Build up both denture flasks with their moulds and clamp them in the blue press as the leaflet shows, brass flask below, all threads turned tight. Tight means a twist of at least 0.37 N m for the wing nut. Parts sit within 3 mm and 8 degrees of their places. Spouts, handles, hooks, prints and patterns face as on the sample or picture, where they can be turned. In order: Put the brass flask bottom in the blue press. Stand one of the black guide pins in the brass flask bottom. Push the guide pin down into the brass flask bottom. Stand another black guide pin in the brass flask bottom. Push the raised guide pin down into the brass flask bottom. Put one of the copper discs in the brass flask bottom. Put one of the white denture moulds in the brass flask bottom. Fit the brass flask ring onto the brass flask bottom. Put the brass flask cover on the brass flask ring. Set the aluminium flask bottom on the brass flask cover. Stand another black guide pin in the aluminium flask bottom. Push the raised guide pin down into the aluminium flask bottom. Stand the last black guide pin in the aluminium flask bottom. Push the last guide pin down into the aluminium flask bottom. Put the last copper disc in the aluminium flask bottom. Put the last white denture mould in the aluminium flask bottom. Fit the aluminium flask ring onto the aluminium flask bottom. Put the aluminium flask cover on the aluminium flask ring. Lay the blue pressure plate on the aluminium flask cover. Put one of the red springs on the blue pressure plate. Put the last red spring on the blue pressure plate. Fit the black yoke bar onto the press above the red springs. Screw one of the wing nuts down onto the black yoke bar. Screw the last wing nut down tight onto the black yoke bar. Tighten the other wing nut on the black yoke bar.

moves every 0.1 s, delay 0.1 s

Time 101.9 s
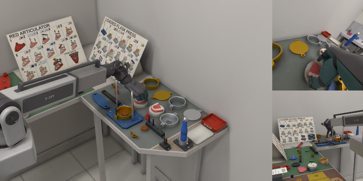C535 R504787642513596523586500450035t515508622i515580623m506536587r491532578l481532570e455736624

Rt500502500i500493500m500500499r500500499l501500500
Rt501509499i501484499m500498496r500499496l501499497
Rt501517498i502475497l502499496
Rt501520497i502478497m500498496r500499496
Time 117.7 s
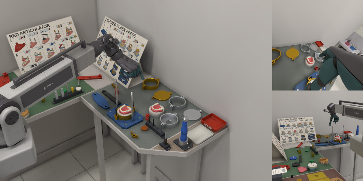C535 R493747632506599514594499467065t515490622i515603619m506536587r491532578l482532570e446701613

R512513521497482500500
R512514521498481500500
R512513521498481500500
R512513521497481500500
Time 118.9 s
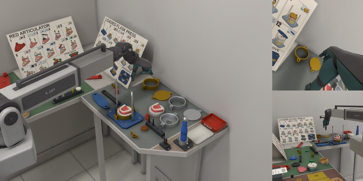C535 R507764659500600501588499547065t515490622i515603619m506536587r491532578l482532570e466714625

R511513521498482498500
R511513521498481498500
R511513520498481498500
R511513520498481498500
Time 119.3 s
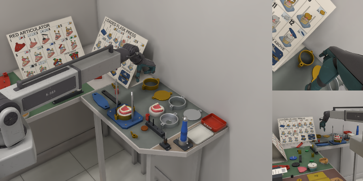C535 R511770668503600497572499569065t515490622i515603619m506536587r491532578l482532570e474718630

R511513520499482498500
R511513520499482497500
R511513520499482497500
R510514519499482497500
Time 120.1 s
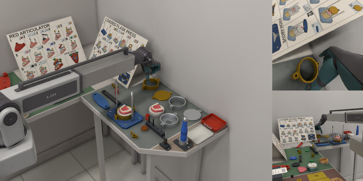C535 R519782684512599497531500595065t515490622i515603619m506536587r491532578l482532570e490729642

R500504499
hold
hold
hold
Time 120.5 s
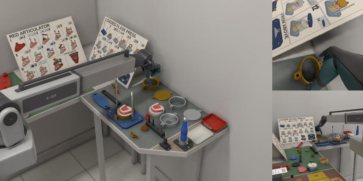C535 R519785684513599497530499595065t515490622i515603619m506536587r491532578l482532570e490732642

hold
R500506500500499501500
R498513501500499502500
R499516500
R500513500
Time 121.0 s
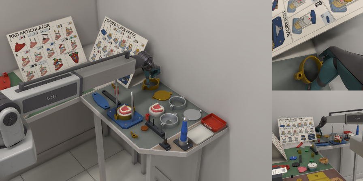C535 R519788685511599497529500596065t515490622i515603619m506536587r491532578l482532570e491734642

R500508499
R500503499
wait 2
Rt499504500i500497501
Rt500506500i500494502
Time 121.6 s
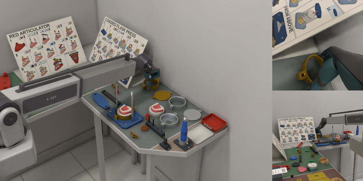C535 R519791684511599497529500596065t515490622i515603619m506536587r491532578l482532570e490738642

Rt500506500i500491502
Rt500505500i500499500
Rt500505501i500497501
Rt500515502i500487503m500499497r500499496l501500498
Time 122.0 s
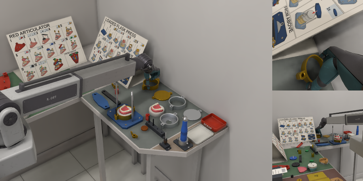C535 R519791684511599497529500596058t515495622i515600620m506536587r491532578l482532570e491738642

Rt501523501i501476504m500498496l501499496
Rt501526500i501474503m500498496r500499496l502499496
Rt501527500i501477503m500498496r500499496l502499496
Rm501498496r500499496l501499496
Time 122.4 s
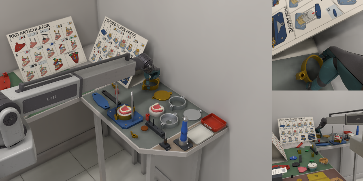C535 R519791684511599497529500596055t515496622i516597621m506534583r491531575l483531566e490737642

R501494500m501499496r500499496l501499496
R501485499m500499496r500499496l501499496
R499471495m500499496r500499496
R495459488m500499496r500499496l500500498
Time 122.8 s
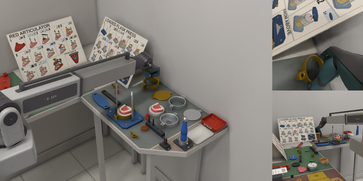C535 R519788684511599497529500596054t516496622i516597621m507533578r492529571l484530561e491736642

R489453478m500499496r500499496
R483458466
R480465459m500500497r500500496l500501499
R479469457
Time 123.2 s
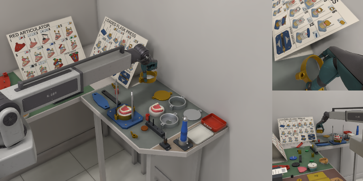C535 R513771674511599497529500596054t516496622i516597621m507532573r492528568l483530559e486721633

R479470457
R478470456m500501498r500500497l501501500
R478471455
R479470456
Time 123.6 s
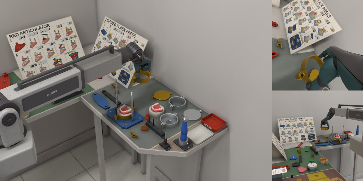C535 R504760656511599497529499596054t516496622i516597621m507532571r492528565l483531557e476711616

R479470456
R479470456
R479471457
R479470456
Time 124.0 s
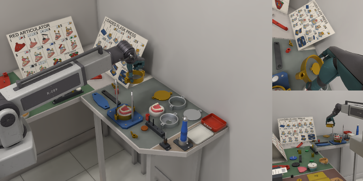C535 R494748638512599497529499596054t516496622i516597621m507533570r492528565l483531556e466701599

R479470457
R479470456
R482485462
R487510473
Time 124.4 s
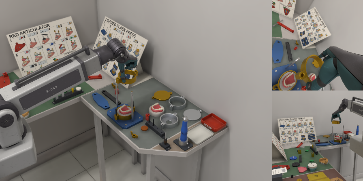C535 R485736620512599497529499596054t516496622i516596621m507533570r492528565l483531556e456692582

R493533486
R498548495
R500553499
R501550500
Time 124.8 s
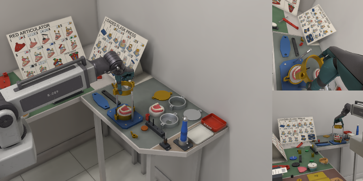C535 R482752615511599497529500596054t516496622i516597621m507533570r492528565l483531556e451701576

R500540500
R500529499
R500516499
R500506499
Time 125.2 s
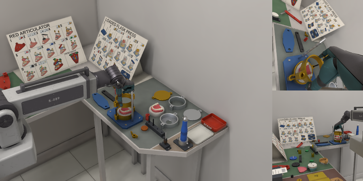C535 R482768615511599497529500596054t516496622i516596621m507533570r492528565l483531556e451716576

hold
hold
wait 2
R501499500
R501500501500500499500
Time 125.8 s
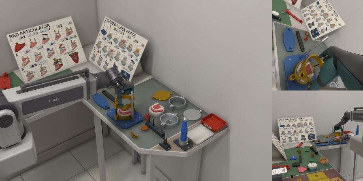C535 R482769615511599497529500596054t516496622i516596621m507533570r492528565l483531556e451718576

R500501501500499498500
R500503501
R500504500
R500504500
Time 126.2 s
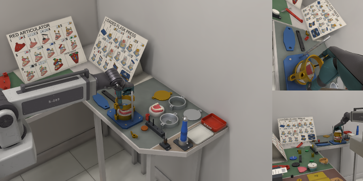C535 R482771615513599497528499596054t516496622i516597621m507533570r492528565l483531556e451719576

R500503500
R501501500
hold
Ri500479502
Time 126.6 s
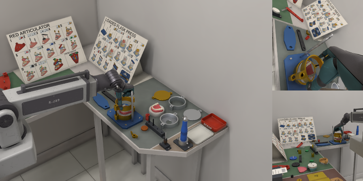C535 R482773615513599497528499596054t516496622i516596621m507533570r492528565l483531556e451720576

hold
hold
hold
R500506500
R500513500
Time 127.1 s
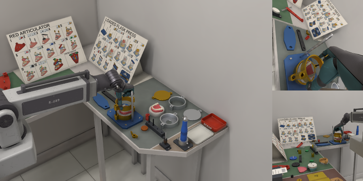C535 R482773615513599497528499596054t516496622i516597621m507533570r492528565l483531556e451720576

R500516500
R501514499
R500510499
R500506500
